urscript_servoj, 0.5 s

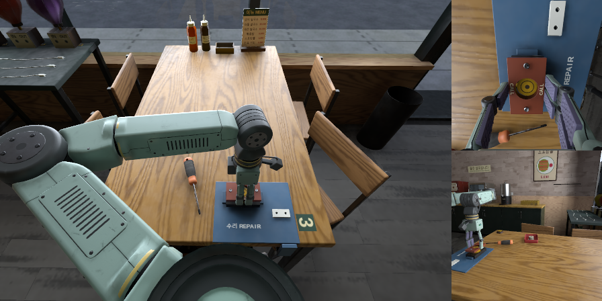R joints -60 96 89 139 86 86 12, 539 -51 60, 0 0 -100, -100 1 0, 57. Torso joints 603. Base. Head 0 50. Camera 233 0 598, 64 0 -77, 0 -100 0
servoj([-1.0555, 1.6706, 1.5591, 2.4290, 1.4955, 1.5029, 0.2052])
rq_move(133)
set_torso([0.603])
set_base([0.000, 0.000, 0.0000])
set_head([0.0005, 0.8718])

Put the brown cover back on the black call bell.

servoj([-1.0555, 1.6600, 1.5884, 2.4338, 1.5249, 1.4912, 0.2017])
rq_move(146)
